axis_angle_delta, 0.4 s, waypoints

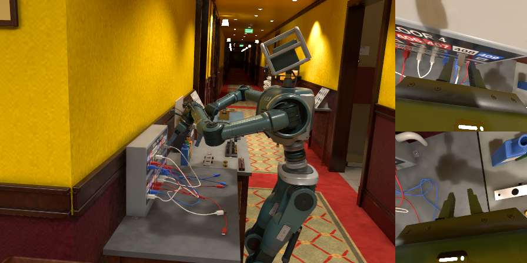R 459 -266 160, 34 0 -94, 0 -100 0, 29. L 573 -5 223, 58 0 -82, 0 -100 0, 33. Base. Camera 287 1739 645, 8 -98 -20, -99 -9 4

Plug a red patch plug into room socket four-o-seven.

right position: 0.0 0.0 0.0
left position: -4.8 -0.4 4.9; rotation: -0.01 -0.01 -1.00 14.3
base: 0.0 0.0 0.0
